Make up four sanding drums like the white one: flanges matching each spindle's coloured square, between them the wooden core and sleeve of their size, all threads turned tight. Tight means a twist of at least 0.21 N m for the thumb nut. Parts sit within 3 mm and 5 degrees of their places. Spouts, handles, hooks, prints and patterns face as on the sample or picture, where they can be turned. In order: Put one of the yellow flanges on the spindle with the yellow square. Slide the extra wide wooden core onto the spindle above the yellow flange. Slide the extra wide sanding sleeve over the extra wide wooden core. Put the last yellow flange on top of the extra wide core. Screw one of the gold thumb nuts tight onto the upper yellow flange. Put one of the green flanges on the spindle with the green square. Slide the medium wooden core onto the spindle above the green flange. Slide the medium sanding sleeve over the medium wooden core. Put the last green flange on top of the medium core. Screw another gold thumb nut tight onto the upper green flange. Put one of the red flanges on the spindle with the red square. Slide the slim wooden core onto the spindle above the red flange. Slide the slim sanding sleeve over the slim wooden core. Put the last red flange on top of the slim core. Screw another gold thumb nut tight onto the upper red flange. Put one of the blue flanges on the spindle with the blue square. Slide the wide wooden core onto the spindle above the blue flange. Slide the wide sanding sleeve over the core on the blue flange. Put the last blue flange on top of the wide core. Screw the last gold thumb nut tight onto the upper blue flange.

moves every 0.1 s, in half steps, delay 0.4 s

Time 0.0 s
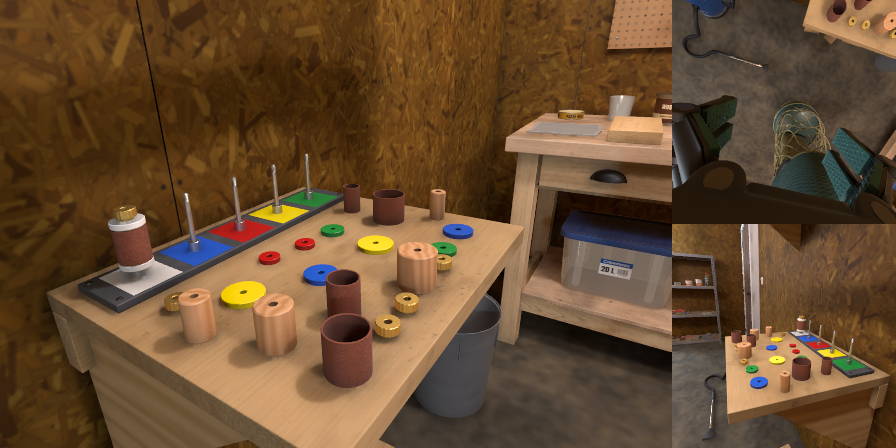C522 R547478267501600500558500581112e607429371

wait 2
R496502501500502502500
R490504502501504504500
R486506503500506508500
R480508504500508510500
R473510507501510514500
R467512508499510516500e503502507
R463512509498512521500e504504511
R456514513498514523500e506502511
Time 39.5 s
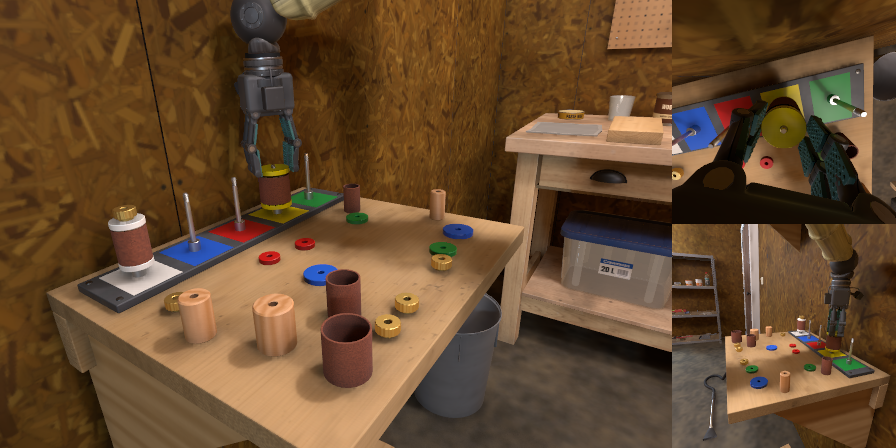C522 R469547434500600500591500541053e580446416

hold
hold
R502498498
R502494498500498500500
R502484498500492500500
R498470492500482500500e509496504
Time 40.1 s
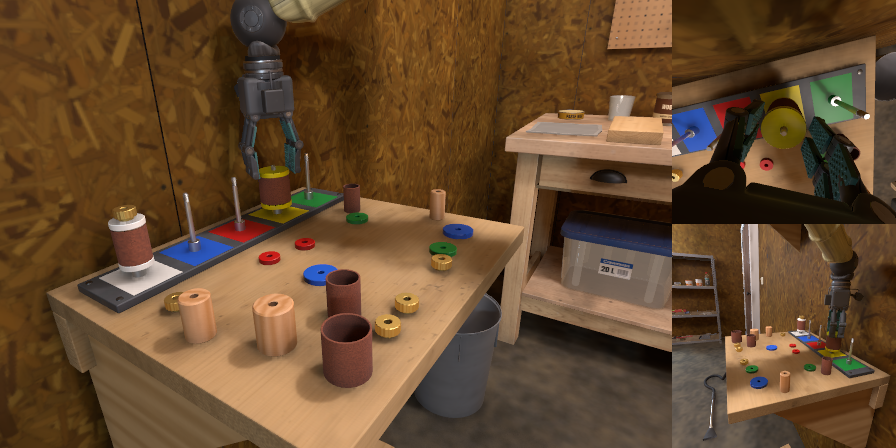C522 R469547435500600500591500541065e580446416

R495458483500472500500e509492502
R490454467500466500500e505488495
R485460446500464500500e497484486
R480474430500464500500e488488482
R476488421502464500500e482492479
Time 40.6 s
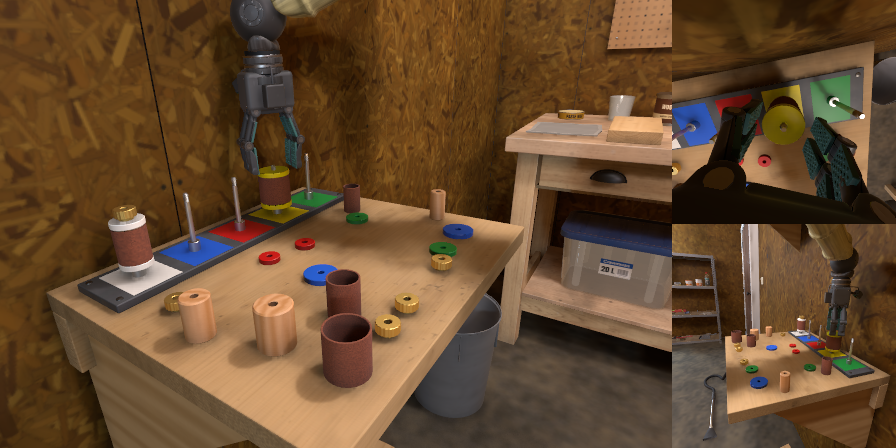C522 R469544434500600500588500547066e581446416

R476500419502462500476
R476510419500462500500
R476516419498464500500
R476520421500464500500
R477522423500462500500e470514481
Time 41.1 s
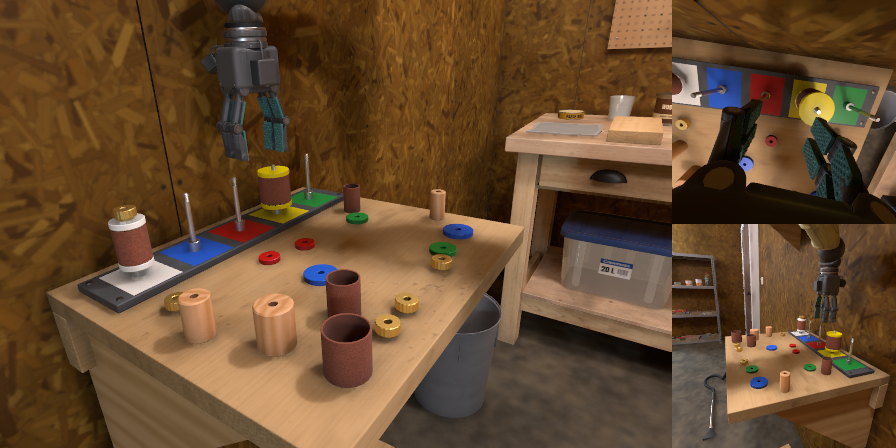C522 R465536422500600500571500571066e580442413

R477526423500462500500e470520483
R477530425500462500500
R477532425500462500500
R479534425500462500500
R480536427500462500500
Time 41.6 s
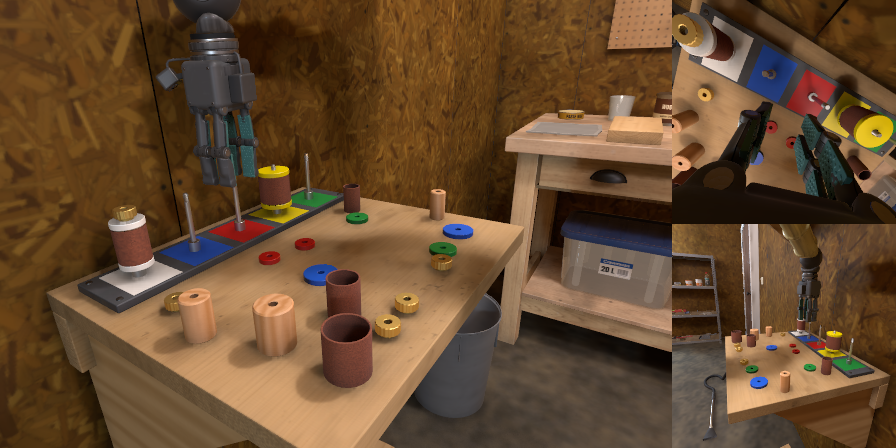C522 R458540398500600500539500592042e572443407

R480540430498464500500e468528480
R478542431498464500500e468532480
R480542439500464500500e469530479
R483536446500464502500e472526481
R488530460500466502500e479524488
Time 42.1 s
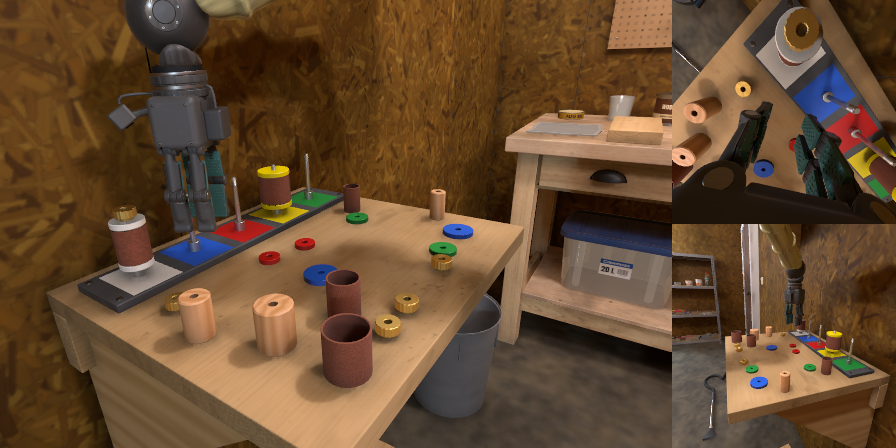C522 R452549378501600501504499600042e563448399

R493522473500466500500
R495512487500472500500
R499504494
hold
R502498498
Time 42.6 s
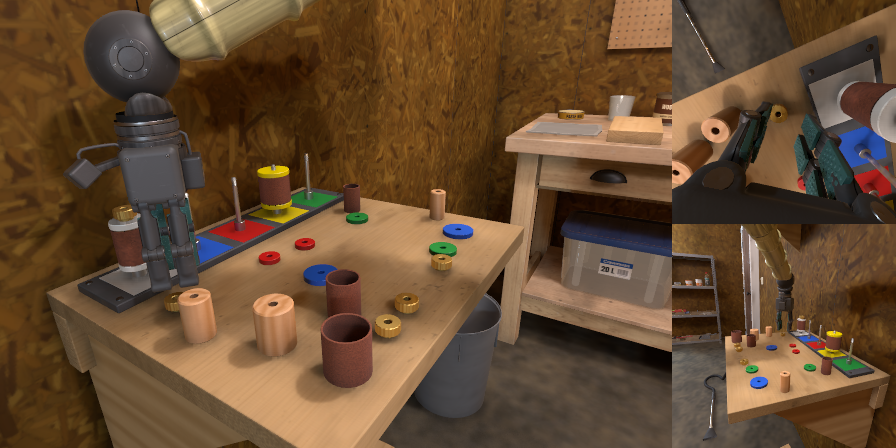C522 R447560363500600500470500596042e555456394

hold
R500506498
R499516496
R499524496
R500526498
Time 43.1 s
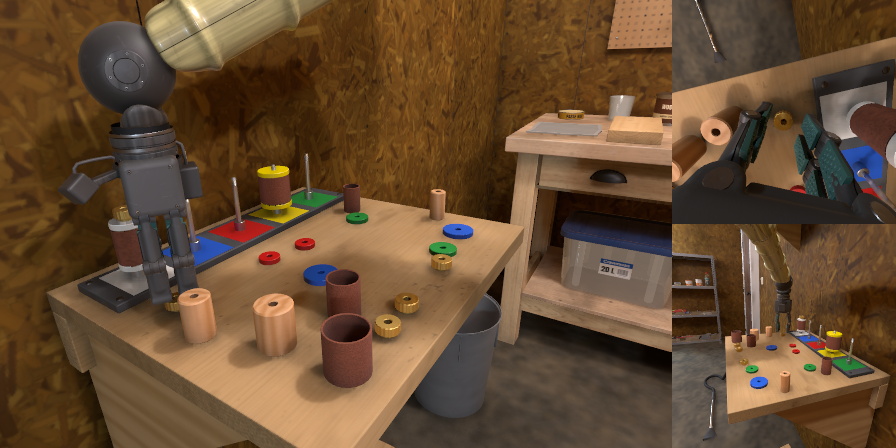C522 R447562361500600500459500591042e554457394

R500518500
hold
hold
R500498498500500500476
R500500500
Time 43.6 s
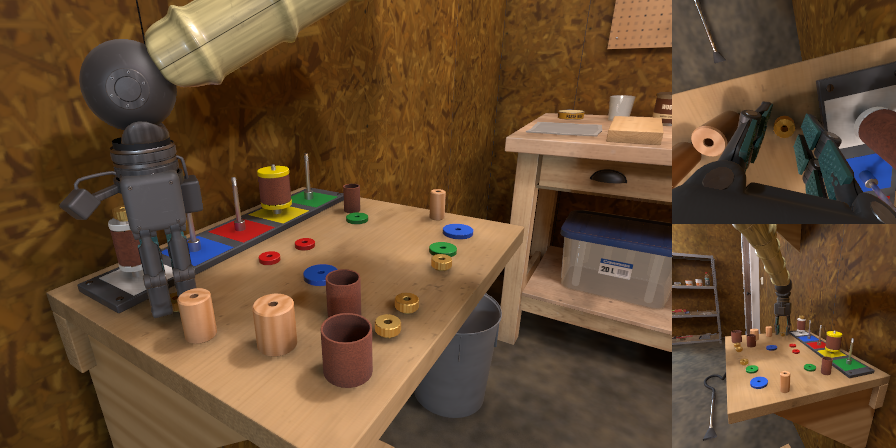C522 R447566361500600500459500591042e553459393

hold
hold
hold
hold
R503486504500492500500
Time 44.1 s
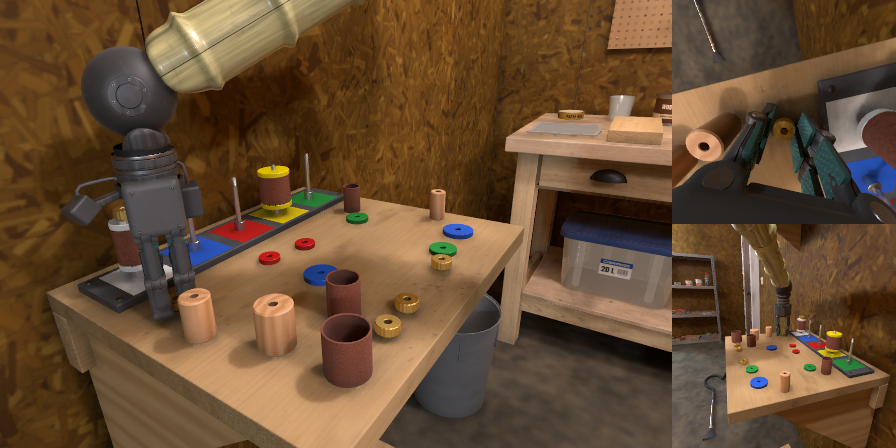C522 R447567361500600500459500591032e552460393

R504470511500484500500
R510452533500474500500e527488531
R519442555500468500500e537488546
R525440577500464500500e547486554
R527442584500464500500e549488554
R527442588500462500500e549490554
